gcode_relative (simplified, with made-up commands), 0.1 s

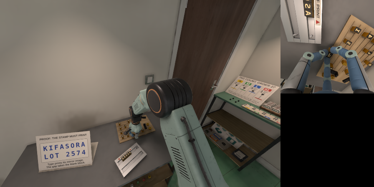R 482 54 72, 0 4 -100, 100 -8 -1, 11, tips 0 -5 145, 16 8 146, -15 8 146. Base. Camera 54 178 726, 80 -31 -52, -36 -93 0

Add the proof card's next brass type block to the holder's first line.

G91 G1 X-7.9 Y4.8 Z-0.8 A-0.2 B-0.6 C11.2 S0.0
